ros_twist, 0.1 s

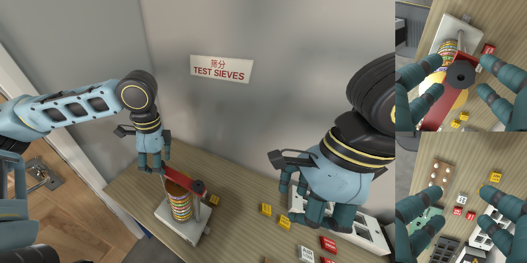R 303 -138 335, 0 0 -100, 99 11 0, 37, tips 19 -26 131, 19 26 131, -19 26 131, -19 -26 131. L 354 200 286, 0 1 -100, 99 17 0, 37, tips 19 27 131, 19 -26 131, -19 -27 131, -19 26 131. Base. Camera 137 22 601, 77 20 -61, 25 -97 0

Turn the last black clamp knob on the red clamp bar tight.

right_twist: {linear: {x: 0.000, y: 0.000, z: 0.000}, angular: {x: 0.00, y: 0.00, z: 0.00}}
right_gripper: {position: 0.036}
right_thumb: {thumb_x: 0.000, thumb_y: 0.000, thumb_z: 0.000}
right_index: {index_x: 0.000, index_y: 0.000, index_z: 0.000}
right_middle: {middle_x: 0.000, middle_y: 0.000, middle_z: 0.000}
right_ring: {ring_x: 0.000, ring_y: 0.000, ring_z: 0.000}
left_twist: {linear: {x: 0.001, y: -0.002, z: 0.097}, angular: {x: 0.00, y: 0.00, z: 0.00}}
left_gripper: {position: 0.037}
left_thumb: {thumb_x: 0.000, thumb_y: 0.000, thumb_z: 0.000}
left_index: {index_x: 0.000, index_y: 0.000, index_z: 0.000}
left_middle: {middle_x: 0.000, middle_y: 0.000, middle_z: 0.000}
left_ring: {ring_x: 0.000, ring_y: 0.000, ring_z: 0.000}
cmd_vel: {linear: {x: 0.000, y: 0.000}, angular: {z: 0.00}}
